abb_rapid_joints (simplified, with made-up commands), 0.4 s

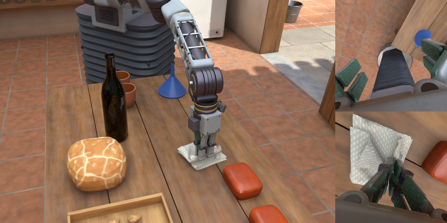R joints 95 6 118 46 -113 -67 -104, 696 -605 34, 9 -7 -99, 83 -55 11, 4. L joints 123 8 -93 78 -59 98 -109, 501 -89 378, 0 0 -100, 0 -100 0, 112. Torso joints 254. Camera 962 -1334 703, -39 73 -56, 88 48 1
T_ROB_R: MoveAbsJ [95.4,6.1,117.8,46.2,-112.9,-67.5,-104.2], v10, fine, tool0;
T_ROB_R: g_MoveTo 3.7;
T_ROB_L: MoveAbsJ [122.9,8.3,-93.4,77.6,-58.6,98.1,-109.3], v10, fine, tool0;
T_ROB_L: g_MoveTo 112.0;
Set_torso [254.3];

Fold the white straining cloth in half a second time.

T_ROB_R: MoveAbsJ [95.0,7.0,117.6,44.2,-113.1,-68.1,-103.4], v20, fine, tool0;
T_ROB_R: g_MoveTo 11.7;
T_ROB_L: MoveAbsJ [122.8,8.2,-93.4,77.5,-58.6,98.2,-109.4], v10, fine, tool0;
